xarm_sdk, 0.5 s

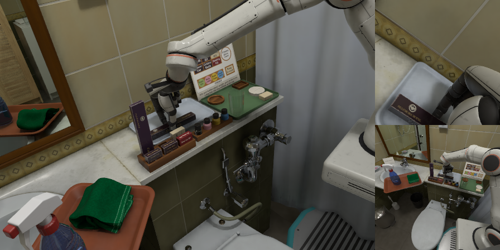R 652 358 28, -7 1 -100, 98 -19 -7, 10, tips 21 44 177, 22 87 178, 9 62 94, -14 58 83, -30 58 75. Base. Camera -34 878 577, 63 -55 -55, -71 -69 -12
arm.set_servo_cartesian([652.4, 358.4, 27.6, -176.0, -0.1, 79.0])
arm.set_gripper_position(60)
arm.move_thumb(21.3, 43.6, 176.5)
arm.move_index(22.0, 87.3, 178.1)
arm.move_middle(9.5, 61.8, 94.2)
arm.move_ring(-13.5, 57.8, 83.1)
arm.move_little(-30.2, 58.0, 75.1)
base.move(0.0, 0.0, 0.0)

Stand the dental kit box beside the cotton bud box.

arm.set_servo_cartesian([654.6, 366.4, 65.5, -176.6, -8.1, 79.8])
arm.set_gripper_position(0)
arm.move_thumb(22.5, 58.8, 172.5)
arm.move_index(24.2, 72.9, 173.9)
arm.move_middle(9.5, 62.8, 89.9)
arm.move_ring(-14.5, 60.4, 79.9)
arm.move_little(-30.2, 58.9, 72.6)
base.move(0.1, 0.1, 0.0)
